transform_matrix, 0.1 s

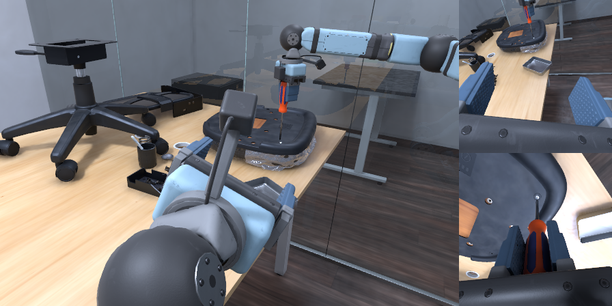R 675 -500 236, -1 -2 -100, -81 59 -1, 29. L 480 180 319, 21 -97 -7, -91 -17 -38, 94. Camera 338 455 492, 45 -79 -42, -86 -50 2
right matrix: -0.589 -0.808 -0.010 0.675 -0.808 0.589 -0.023 -0.500 0.025 -0.006 -1.000 0.236; gripper: 0.029
left matrix: -0.356 -0.910 0.213 0.480 -0.144 -0.172 -0.975 0.180 0.923 -0.378 -0.069 0.319; gripper: 0.094

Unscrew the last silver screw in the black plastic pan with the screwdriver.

right matrix: -0.884 -0.468 -0.020 0.671 -0.468 0.884 -0.008 -0.496 0.021 0.002 -1.000 0.236; gripper: 0.020
left matrix: -0.357 -0.910 0.214 0.481 -0.144 -0.172 -0.974 0.180 0.923 -0.378 -0.069 0.319
